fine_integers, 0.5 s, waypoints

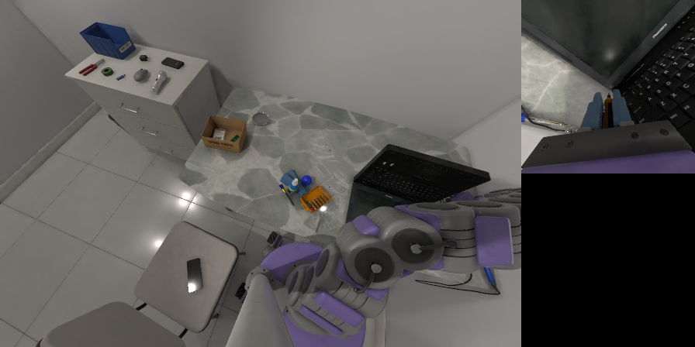R 587 -345 94, 22 5 -97, 44 88 14, 19. Base. Camera 28 172 796, 37 24 -89, 54 -84 0
58689,-34521,9396,6930,28518,1467,1938,0,0,0

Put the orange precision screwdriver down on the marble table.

54851,-34176,11679,11851,26722,5942,0,6,0,3
